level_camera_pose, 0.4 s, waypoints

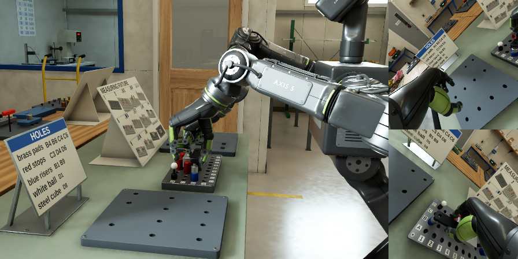R 11 324 1096, -1 100 0, -99 -1 15, 10, tips 16 28 124, 17 61 126, 7 45 63, -10 43 56, -22 41 51. L -6 243 796, 0 100 0, 95 0 -32, 28, tips 15 -17 124, 15 -77 125, 6 -43 75, -10 -40 66, -22 -39 60. Base. Camera 399, 0 22 97, 100 -2 0
R503581524499600500401499515010t500500500i500500500m500500500r500500500l500500500 L499561449500600500595500468028t500500500i500500500m500500500r500500500l500500500 B500500500

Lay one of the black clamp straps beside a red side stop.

R503583524499600500401499515000t501520494i503479492l501499501 Li500499500
